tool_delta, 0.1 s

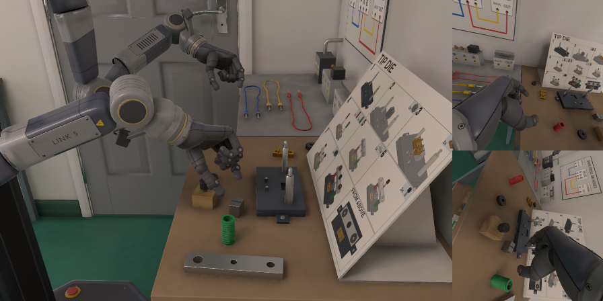R -8 383 631, 49 83 -28, 51 0 86, 30, tips 15 16 124, 15 79 126, 6 44 74, -10 40 66, -21 39 59. L -5 314 1012, 15 67 -73, -98 0 -20, 31, tips 15 -15 124, 15 -78 125, 6 -44 74, -10 -40 66, -21 -39 60. Base. Camera 468, -1 45 89, 100 3 0

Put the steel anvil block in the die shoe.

R513517521491494487501t500500500i500500500m500500500r500500500l499500500 L500500500500500500501t500500500i500500500m500500500r501500499l500499500 B500500500
